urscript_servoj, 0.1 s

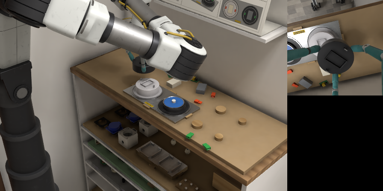R joints 56 31 -71 121 59 -101 34, 487 -37 986, 9 4 -100, 68 72 9, 78, tips 0 -44 198, 39 24 199, -39 23 199. Torso joints 497. Base. Camera -375 -1000 1688, 56 63 -55, 74 -67 -2
servoj([0.9715, 0.5447, -1.2424, 2.1049, 1.0348, -1.7545, 0.5909])
rq_move(142)
set_thumb([0.000, -0.044, 0.198])
set_index([0.039, 0.024, 0.199])
set_middle([-0.039, 0.023, 0.199])
set_torso([0.497])
set_base([0.000, 0.000, 0.0000])

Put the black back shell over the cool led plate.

servoj([0.9016, 0.6911, -1.1663, 2.1920, 1.0254, -1.7681, 0.7985])
rq_move(163)
set_thumb([0.000, -0.022, 0.195])
set_index([0.008, 0.006, 0.192])
set_middle([-0.008, 0.006, 0.191])
set_base([0.000, 0.000, 0.0001])
